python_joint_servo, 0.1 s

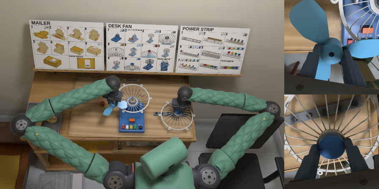R joints 109 51 -94 134 -74 89 -97, 531 -149 147, 0 0 -100, -2 -100 0, 43. L joints 135 63 -111 132 117 -93 50, 521 274 246, 0 0 -100, -26 -97 0, 35. Torso joints 507. Camera -361 220 1762, 53 -7 -85, -2 -100 7
right.servo_j([1.900, 0.890, -1.644, 2.334, -1.299, 1.561, -1.691])
right.gripper.move(0.043)
left.servo_j([2.352, 1.104, -1.934, 2.296, 2.044, -1.616, 0.873])
left.gripper.move(0.035)
torso.move(0.507)

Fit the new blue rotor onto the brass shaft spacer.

right.servo_j([1.901, 0.891, -1.643, 2.335, -1.298, 1.561, -1.690])
right.gripper.move(0.033)
left.servo_j([2.325, 0.985, -1.923, 2.235, 2.056, -1.559, 0.909])
left.gripper.move(0.025)
